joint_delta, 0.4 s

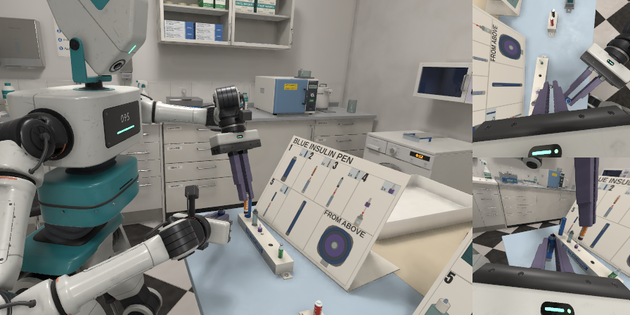R joints 17 45 -27 115 -78 53 -55, 420 -47 91, 17 93 -32, 98 -18 0, 19. L joints 84 15 -69 97 74 -91 29, 486 -49 165, 26 -29 -92, -76 -65 0, 10. Torso joints 353. Base. Camera 521 -762 489, -9 95 -30, 99 10 4

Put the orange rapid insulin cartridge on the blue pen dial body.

R500500500499500500500481 L501527525615544463531497 B500500500
